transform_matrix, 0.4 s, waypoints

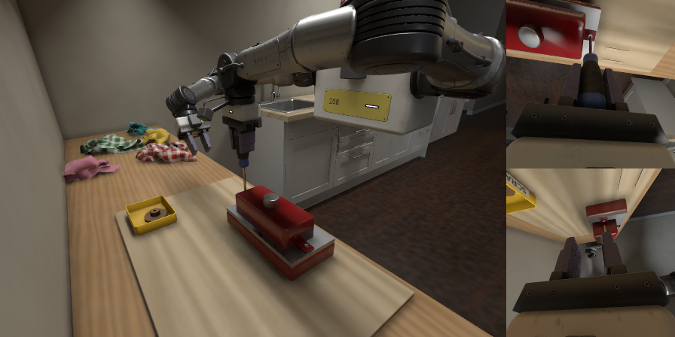R 451 -269 175, 2 66 -75, -100 3 0, 34. L 427 -71 228, 0 0 -100, -4 -100 0, 29. Base. Camera 761 436 427, -53 -75 -40, -80 59 -3
right matrix: -0.028 -0.999 0.020 0.451 -0.746 0.034 0.665 -0.269 -0.665 0.003 -0.747 0.175; gripper: 0.034
left matrix: 0.999 -0.043 -0.004 0.427 -0.043 -0.999 -0.001 -0.071 -0.004 0.001 -1.000 0.228; gripper: 0.029
base: 0.000 0.000 0.000

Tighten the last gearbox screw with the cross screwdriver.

right matrix: -0.028 -0.999 0.020 0.451 -0.746 0.034 0.665 -0.269 -0.665 0.004 -0.747 0.175
left matrix: 0.929 -0.369 -0.001 0.427 -0.369 -0.929 0.000 -0.070 -0.001 0.000 -1.000 0.235; gripper: 0.000
